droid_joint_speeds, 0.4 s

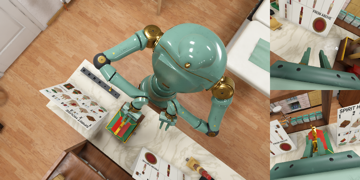R joints 102 27 -103 119 72 -101 -49, 516 -74 1152, 78 0 -63, 0 -100 1, 15. L joints 43 35 -77 133 58 -147 -28, 394 165 1004, 69 25 -68, 34 -94 0, 30. Torso joints 426. Base. Camera 449 -44 2166, -12 -10 -99, -61 79 0

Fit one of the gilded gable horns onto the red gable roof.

[-0.04, 0.02, -0.01, 0.00, -0.07, 0.06, -0.03, 1.00, 0.00, 0.00, 0.00, 0.00, 0.00, 0.00, 0.00, 0.73, 0.000, 0.000, 0.000, 0.000]
